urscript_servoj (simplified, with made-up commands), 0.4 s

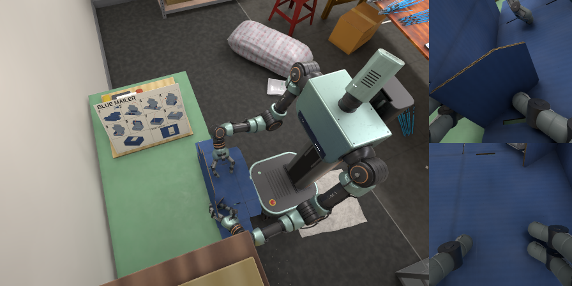R joints 12 -4 94 40 -98 13, 487 -50 785, 5 70 -72, 100 -6 1, 57, tips 0 -38 146, 12 36 146, -12 36 146. L joints 20 9 69 72 -80 -28, 575 105 784, 23 -87 -44, -87 2 -50, 43, tips 0 21 142, 12 -44 146, -12 -34 146. Torso joints 653. Base. Camera 695 320 2038, -16 -40 -90, -94 33 2
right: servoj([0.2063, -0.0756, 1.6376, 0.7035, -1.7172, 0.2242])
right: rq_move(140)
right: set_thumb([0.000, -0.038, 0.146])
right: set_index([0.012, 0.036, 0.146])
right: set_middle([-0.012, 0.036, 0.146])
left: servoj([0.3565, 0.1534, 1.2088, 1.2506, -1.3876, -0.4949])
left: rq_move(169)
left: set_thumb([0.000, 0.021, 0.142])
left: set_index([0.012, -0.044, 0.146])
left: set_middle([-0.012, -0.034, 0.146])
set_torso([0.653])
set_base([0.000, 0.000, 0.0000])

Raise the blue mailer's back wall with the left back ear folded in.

right: servoj([0.2247, -0.0749, 1.5816, 0.6972, -1.7181, 0.2306])
right: rq_move(123)
right: set_thumb([0.000, -0.037, 0.146])
right: set_index([0.012, 0.037, 0.146])
right: set_middle([-0.012, 0.054, 0.148])
left: servoj([0.3558, 0.1475, 1.1889, 1.2320, -1.3826, -0.5144])
left: rq_move(141)
left: set_thumb([0.000, 0.035, 0.145])
left: set_index([0.012, -0.041, 0.146])
left: set_middle([-0.012, -0.035, 0.146])
set_torso([0.652])
set_base([0.000, 0.000, 0.0003])
